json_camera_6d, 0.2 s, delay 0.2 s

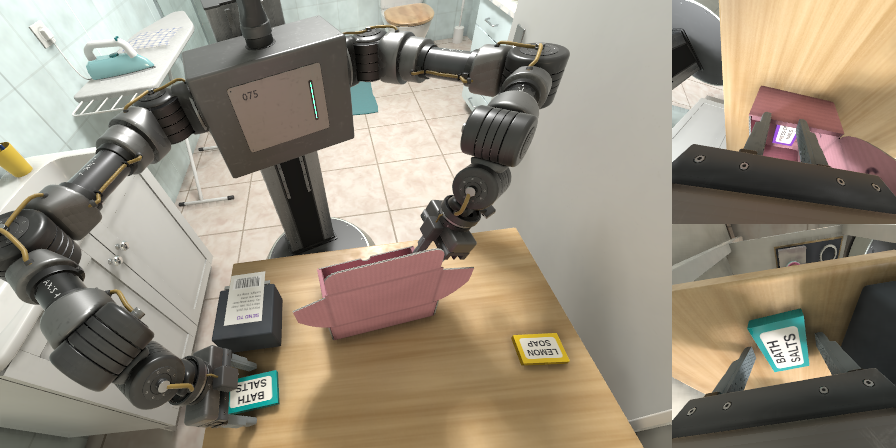R -164 317 588, 48 52 71, -17 -74 65, 84. L 183 75 651, -26 68 68, 20 73 -65, 36. Base. Camera 645, -12 -64 -76
{"right": {"position": [-0.164, 0.317, 0.588], "rotation": [-0.863, 0.429, 0.268, -0.166, -0.741, 0.650], "gripper": 0.084}, "left": {"position": [0.183, 0.075, 0.651], "rotation": [0.944, 0.033, 0.329, 0.202, 0.731, -0.652], "gripper": 0.036}, "base": [0.000, 0.000, 0.000]}

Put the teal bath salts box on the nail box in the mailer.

{"right": {"position": [-0.164, 0.318, 0.588], "rotation": [-0.864, 0.427, 0.268, -0.165, -0.743, 0.649], "gripper": 0.054}, "left": {"position": [0.185, 0.080, 0.658], "rotation": [0.946, 0.025, 0.323, 0.203, 0.732, -0.650], "gripper": 0.036}, "base": [0.000, 0.000, 0.000]}
